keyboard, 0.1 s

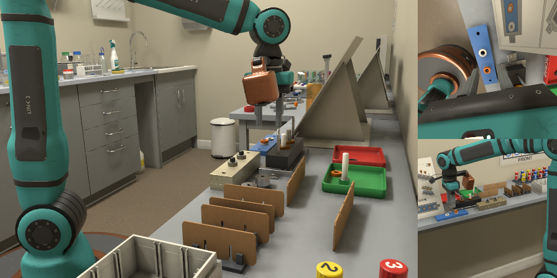R 142 176 876, 0 100 0, 91 0 -42, 39. Camera 244, -1 24 97, 100 4 0

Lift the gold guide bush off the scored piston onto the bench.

> d5 r12 s17 x6
